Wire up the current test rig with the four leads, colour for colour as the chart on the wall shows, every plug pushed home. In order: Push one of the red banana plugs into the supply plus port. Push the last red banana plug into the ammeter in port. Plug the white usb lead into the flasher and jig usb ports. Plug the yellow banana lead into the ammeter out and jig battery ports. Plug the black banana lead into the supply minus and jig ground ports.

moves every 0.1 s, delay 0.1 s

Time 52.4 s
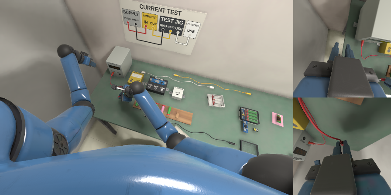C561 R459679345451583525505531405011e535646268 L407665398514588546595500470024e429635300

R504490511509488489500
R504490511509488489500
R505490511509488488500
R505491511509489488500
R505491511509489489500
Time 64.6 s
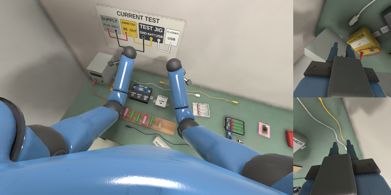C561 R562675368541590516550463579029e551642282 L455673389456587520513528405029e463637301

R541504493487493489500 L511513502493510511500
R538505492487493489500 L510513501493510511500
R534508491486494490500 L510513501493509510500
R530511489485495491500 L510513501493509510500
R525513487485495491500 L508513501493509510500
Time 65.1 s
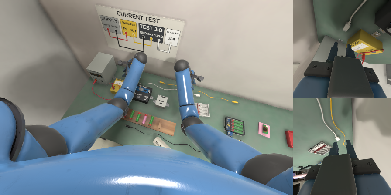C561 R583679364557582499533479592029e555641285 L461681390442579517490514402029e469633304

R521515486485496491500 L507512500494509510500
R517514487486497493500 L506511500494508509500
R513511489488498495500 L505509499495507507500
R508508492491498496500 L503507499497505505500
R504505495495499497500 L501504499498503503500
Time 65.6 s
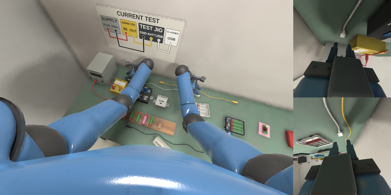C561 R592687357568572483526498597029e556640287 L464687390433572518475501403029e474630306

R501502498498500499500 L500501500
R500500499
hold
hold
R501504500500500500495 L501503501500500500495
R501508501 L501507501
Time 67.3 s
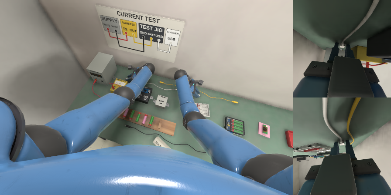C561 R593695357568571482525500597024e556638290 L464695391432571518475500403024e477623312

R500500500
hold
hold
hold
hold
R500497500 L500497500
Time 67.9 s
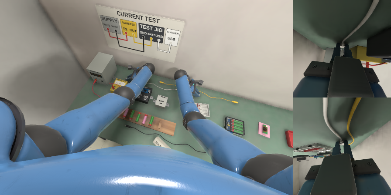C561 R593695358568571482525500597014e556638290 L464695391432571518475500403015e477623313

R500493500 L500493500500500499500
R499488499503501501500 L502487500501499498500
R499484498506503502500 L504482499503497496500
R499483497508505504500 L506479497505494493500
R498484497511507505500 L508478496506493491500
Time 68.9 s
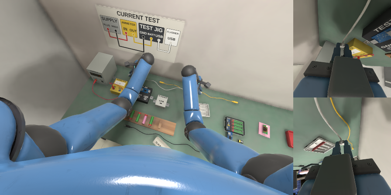C561 R591682356554584498546473584015e558645278 L473678388451585520500522402015e472634302

R495489499514509507500 L514487492507490488500
R495488498514509507500 L514487492507490487500
R495487498514509507500 L515488492507491487500
R494487498513510507500 L516488492507491487500
R493486498513510507500 L516488491507490487500
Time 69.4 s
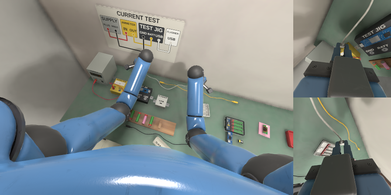C561 R588676355543589512563461567014e559647272 L480672384467591524522532408015e471637299

R493486497513510507500 L517488491507490487500
R493485497514510508500 L517490490507490488500
R492484497513510508500 L518490489507490488500
R492482496513510508500 L519490488507491487500
R492482495513510508500 L519490488507491486500
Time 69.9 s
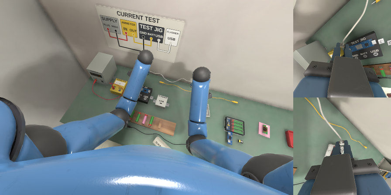C561 R584667353533590527580458542014e560650266 L490666379484593533547536420015e470641293

R491482496512510508500 L519491488506490486500
R490482495512510508500 L520492487506490487500
R490481495512510508500 L521493486507490487500
R490481494512510508500 L520493485507490486500
R490482493512511509500 L521494484506490486500
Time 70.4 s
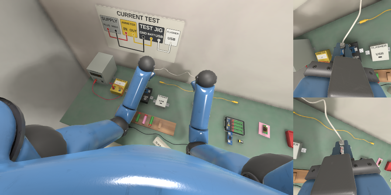C561 R579657350526587543592465516014e559651260 L502661372501590544570531436015e469645284

R489483492512511509500 L521495484506490487500
R488484491512510509500 L521497483507491486500
R487486491512510509500 L521500481507491486500
R485489490512511509500 L521502479506490486500
R483495487511511508500 L522507477506490486500
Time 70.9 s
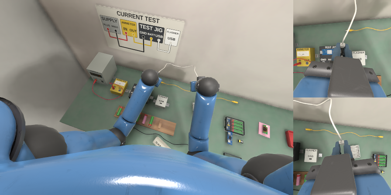C561 R571648345521578559598483486014e558653249 L515660361515580558589515456015e465651270

R481501484511510508500 L522512474506491487500
R480509481510508508500 L518519471505492489500
R479516478507506506500 L514525469504494491500
R480522477504504504500 L509528469503496494500
R483525478503502502500 L504528471501498497500
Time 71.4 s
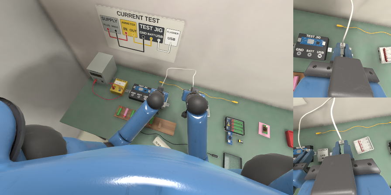C561 R560654334521571567596499471014e560654227 L524671345520571567595501470015e456654254

R487523481 L501523477
R491518486 L500518483500500499500
R494512491 L499512489
R496506495 L499506494
L500502498
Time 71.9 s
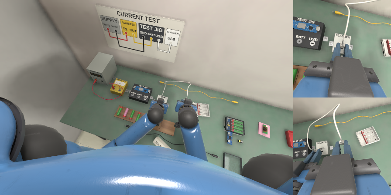C561 R555663327521570568596500471014e565651216 L525680336521570568595500470015e450654249

R500500500
R500500500
hold
hold
L501503500
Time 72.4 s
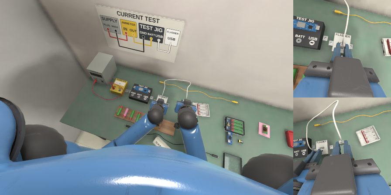C561 R555663327521570568596500471014e565651216 L525680336521571568595500470015e450654248

L501505500
L500505499500501500500
L500505499
L500505500
L500505500499500501500
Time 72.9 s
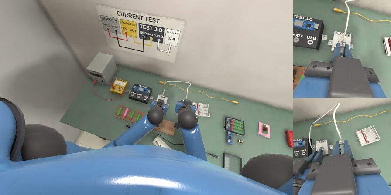C561 R555663327521570568596500471014e565651216 L525683336522571567595500469015e450654248

L499506500
L499509500499499501500
L498512499498499501500
L497514499497500502500
L497517499495500502500
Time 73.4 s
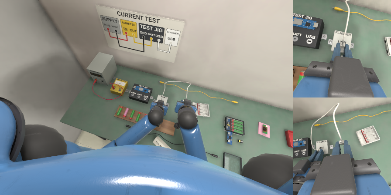C561 R555663327521570568596500471014e565651216 L525685337521571568595500470015e450654249

L496517499495499503500
L496517498
L497516498
L498511499496500502500
L499505500498501501500
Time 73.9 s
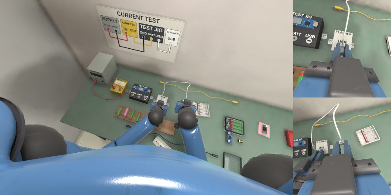C561 R555663327521570568596500471014e565651216 L525686337521571568596500471015e450654249

L500501500499501500500
L501498500
L501497500500500499500
hold
hold
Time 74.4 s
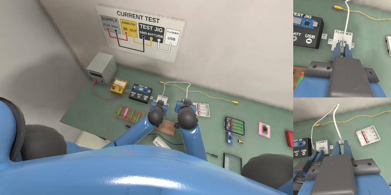C561 R555663327521570568596500471014e565651216 L525685336521571567595500470015e450654248

L500499499500500500500
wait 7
L500499500500500500513
hold
hold
hold
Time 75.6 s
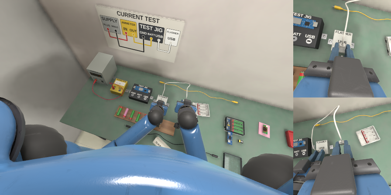C561 R555663327521570568596500471014e565651216 L525685336521571567595500470028e450654248

hold
L500499498
R498499501 L500495496
R495498502500500501500 L497490493501501499500
R492497503 L494486490
R486496505500499500500 L488481489
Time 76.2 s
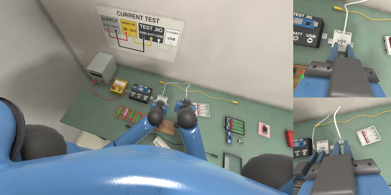C561 R554663327521571568596500471014e564652218 L524682334522570567595500469028e447654246

R479495508 L481476491
R471494511500499501500 L472476496
R465494514 L464478502499501499500
R459495515 L458482508
R455498515 L454488513500501499500
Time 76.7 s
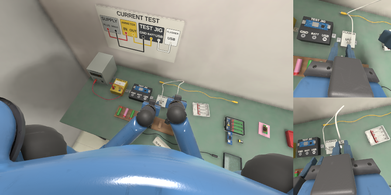C561 R539660333519571568596501472014e561654232 L509670331524571567595498468028e440653238

R454503515 L453492516
R455508514 L453495516
R456515513 L454496515
R458521513500500500500 L456496514
R462526511 L460496513
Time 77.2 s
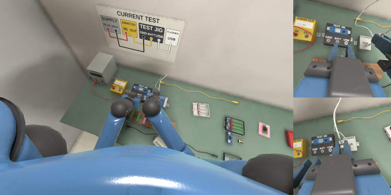C561 R513665341520571568596501471014e550653247 L483666339525571566594497467028e445652229

R466529509500500500500 L463495511500499501500
R474528506500501500500 L470495508501498502500
R483524504 L477495506
R491518502 L485496503500499501500
R497511501 L492497501500499501500
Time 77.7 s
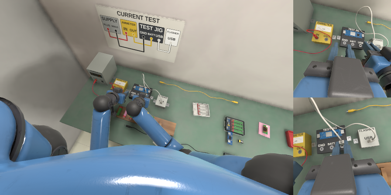C561 R499679344521570568595500470014e544652251 L466663344523570567595499469028e450652230

R500505500 L497499500
hold
L500500500
hold
hold
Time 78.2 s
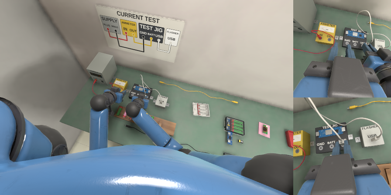C561 R498681344521570568596500470014e544652251 L465663344522570567595500469028e450652230

R500500500
R500502500
R500504500
R500505500
R500504500499501500500
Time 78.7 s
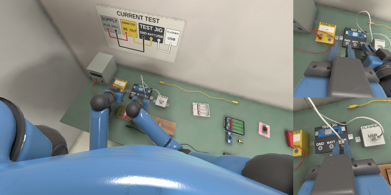C561 R498683345521570568595500470014e544652251 L465663344522571567595500469028e450652230

R500504500
R500504500
R501505500
R501508499499500500500
R502510499498500500500
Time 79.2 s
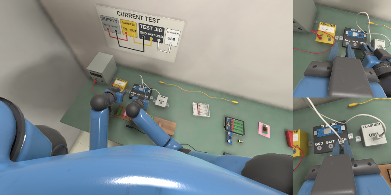C561 R498684345522570568595500469014e544652252 L465663344522570568595500469028e450652231

R502513499496500500500
R503516499
R503518498495500499500
R503517498
R503514499495500500500
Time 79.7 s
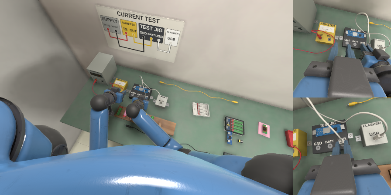C561 R498686345522570568595500469014e544652252 L465663344522570568595500469028e450652231

R502510499496500500500
R501505500498500500500
R500501500499500500500
R499498500500499500500
hold
hold
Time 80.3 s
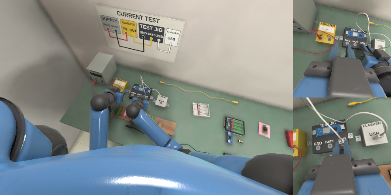C562 R498685344522570568595500470014e544652250 L465663344522571567595500469028e450652230

R499498501500500500513
hold
hold
R500498500
L500500500500500500497
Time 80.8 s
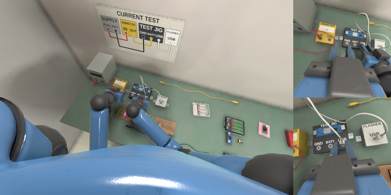C561 R498685345521571568595500470027e544652251 L465663344522570567595500469028e450652230

R500498497 L500499501500500501500
R499495495 L500498503499501502500
R498491492 L499498506499503504500
R498486489499499499500 L498497509498504506500
R501481488498497498500 L498495512497505509500
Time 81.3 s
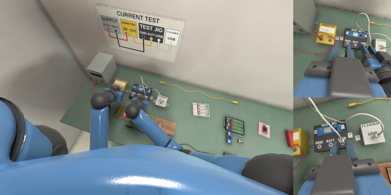C561 R498682342521571568595500470027e544652250 L464662346521572566594504467025e450653236

R505478490496496497497 L498493514497507511500
R511477495494494495500 L498492516496508512500
R516477500492492493500 L497492517495508513500
R521480505491491491500 L497492517496508513500
R524484509491490491500 L497493516496508513500
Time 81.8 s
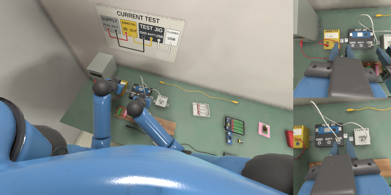C561 R503670339521576562598488482024e545652251 L463658354512581558586521453025e451654255

R525488511490489491500 L497495515496508513500
R525491512490490491500 L497496514496508512500
R522494511492491491500 L497498512496506510500
R519497509493492493500 L498499510497505508500
R513498507495495495500 L498499507498504505500
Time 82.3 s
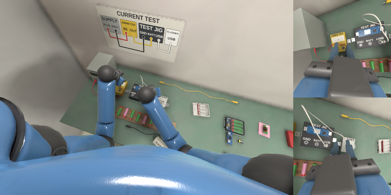C561 R516664345523582553595470505024e545651256 L461656362501587550572534439025e453652269

R508499504497497497500 L499499504499502503500
L499500501
L500500500500500501500
hold
R500500500
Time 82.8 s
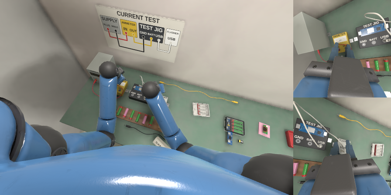C561 R519664347524583550594467510024e545651258 L460656364499587549569536437025e453652271

B500499499
B500493495
B501481488
R502500500500500500500 B501467480
R506500500 B501455473
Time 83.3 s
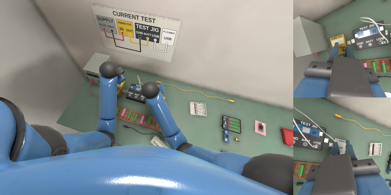C561 R521664347525583550594466510024e548651258 L462657364500587549569536437025e456652271

B500448467
B500445465
B500447466
B501452470
L496500499 B501461475
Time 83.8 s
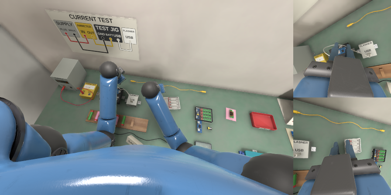C561 R519664347524583550594467510024e540651258 L460656364498587549568536437025e448652270

B500472481
B500485489
hold
hold
hold
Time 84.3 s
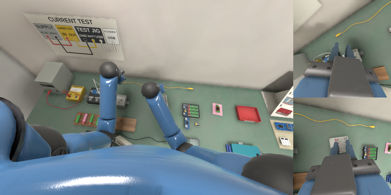C561 R519664347524583550594467510024e544651258 L460656364498587549569536437025e453652271

hold
hold
hold
hold
hold
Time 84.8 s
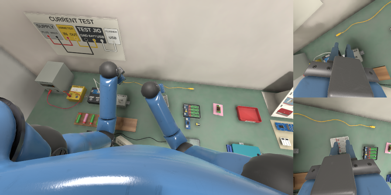C561 R519664347524583550594467510024e544651258 L460656364498587549569536437025e452652271

hold
hold
R503501501499499499500 L500501501499501501500
R508502503497497498500 L500504502498502503500
R513504507495495496500 L499507505497503505500
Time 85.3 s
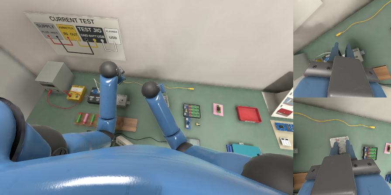C561 R520665347524583549593466512024e545651258 L460657364498588548568536436025e454651271

R517506510493493494500 L498510507496504507500
R522507512491491492500 L497513508495506509500
R525508513490490491500 L496515510494507510500
R527509513489490491500 L496515510493506511500
R527508513489489491500 L496514509493506511500
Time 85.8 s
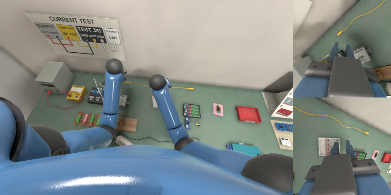C561 R533669354530587539583456535024e546649265 L458665369487591538553539425025e455650277

R527508513489489491500 L496513509493507511500
R527507513489490491500 L496512509493507511500
R527506512489490491500 L496512509493507511500
R526506512489489491500 L496511509493507511500
R526505511489489491500 L497510508492506511500
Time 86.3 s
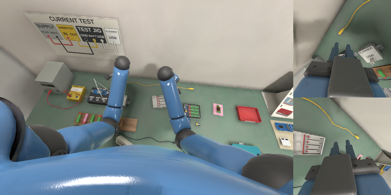C561 R548673362538588526565454561024e547646274 L456672374471592528534537413025e458647285

R526504510489490491500 L497510508492506510500
R526503509488491492500 L496510507492506510500
R525503508487491492500 L496509507492507511500
R523503507487490492500 L497509507493507511500
R523504506488491492500 L497509507493506510500
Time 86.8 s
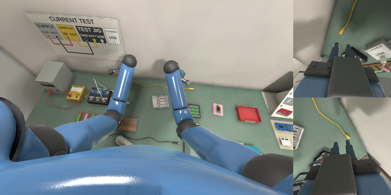C561 R562676367549586514544462581024e549642283 L454678378456588518516527405025e461643292

R523505505487491492500 L497509507493506510500
R522506504487491492500 L497509506492506510500
R520508503487492492500 L498509505492506510500
R520511502486492492500 L498509505493506510500
R519512503486492493500 L497509505493506510500
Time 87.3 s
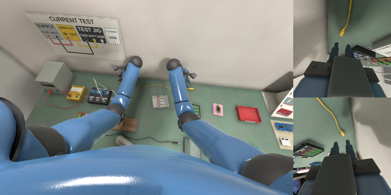C561 R575680370561579501525480595024e550637290 L452683382441580511500514401025e465638299

R518514502487492493500 L497509505493506509500
R516513501488493494500 L498508504493506508500
R513511500490494495500 L499506503494505507500
R509507500493495496500 L499504502497503505500
R505504500496497497500 L499502501498502503500
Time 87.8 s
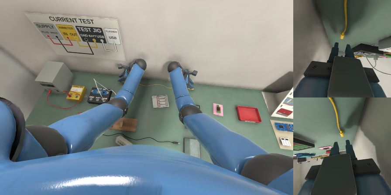C561 R583687370570571493511499599024e551633296 L451687384431572508490501401025e468634304

R502502500 L500500500
hold
hold
hold
R500503500500500500495 L500504501500500500495
R501507501 L500508501500499500500
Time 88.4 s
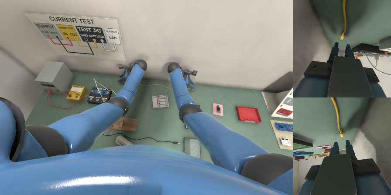C561 R583687371571570493510500599024e551632297 L451688384430571508489500401025e468633305

R501511502 L500511502
R501514502500501500500 L501514502
R500513501 L501513501
R500510500 L500510500
R500506500 L500506500
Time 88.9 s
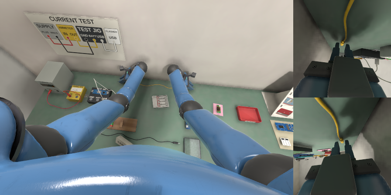C562 R584694371571570492511500599019e551629300 L451694385430571507490500401020e469630308

R500503500 L500503500
hold
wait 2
R500501500500500500480 L500501500500500500480
hold
hold
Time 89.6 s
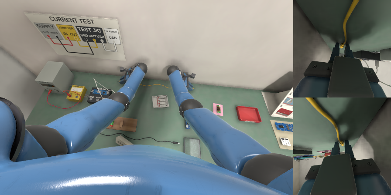C561 R584695372571570492511500599020e551629301 L451695385430571507490500401020e470629309

hold
hold
hold
hold
hold
R500497499500500501500 L500498500
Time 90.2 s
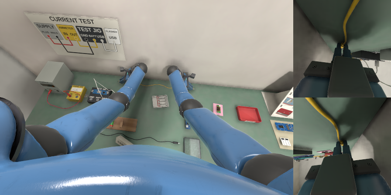C561 R584695372571570492511500599010e551629301 L451695385430571507490500401010e470629309

R499493499 L500494500
R497487500502501502500 L499488499501499498500
R494482500505502503500 L498483498502498496500
R491479500507504505500 L498482498503496493500
R488478501509506507500 L497481499504495490500
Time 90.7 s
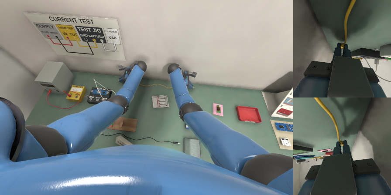C561 R582689371567574494513496599010e551633295 L451690385433574508492503400010e467633304

R485479501511507508500 L497483500505495488500
R483481502512507509500 L497486501505494488500
R482484502512508510500 L497487501505494487500
R482484503512508510500 L497487502505494487500
R482485503512508510500 L496489502505494487500
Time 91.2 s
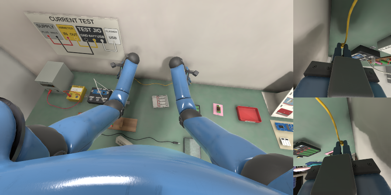C561 R573678372553585504529478593010e551637291 L449681385451587509505513401010e461637302

R482486503512508510500 L496489502505493487500
R481486503512508510500 L497488503505493486500
R479486502512508510500 L498487504505494486500
R478487502512508511500 L498488504505494486500
R477487502511509511500 L497488504505493486500
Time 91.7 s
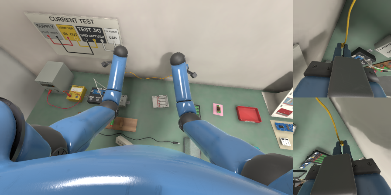C561 R562670374537591517548465580010e551639287 L448675387474596514521520404010e455637301

R476487502511509511500 L498487504505493487500
R475488501511508511500 L498487504505494487500
R474489501510508511500 L498488505505494486500
R474490501510509511500 L499488505505494486500
R476491500509508510500 L499489505504494488500
